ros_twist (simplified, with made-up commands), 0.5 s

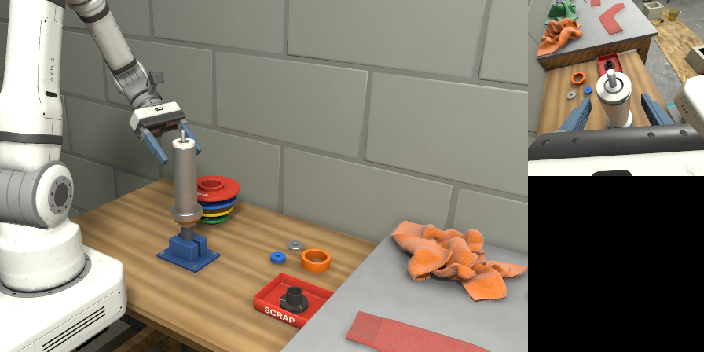R 388 -43 254, -14 -77 -62, -98 19 0, 80. Camera -396 -773 643, 77 50 -38, 55 -83 2

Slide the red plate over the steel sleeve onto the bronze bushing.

twist: {linear: {x: 0.085, y: 0.111, z: 0.004}, angular: {x: 0.00, y: 0.00, z: 0.09}}
gripper: {position: 0.090}
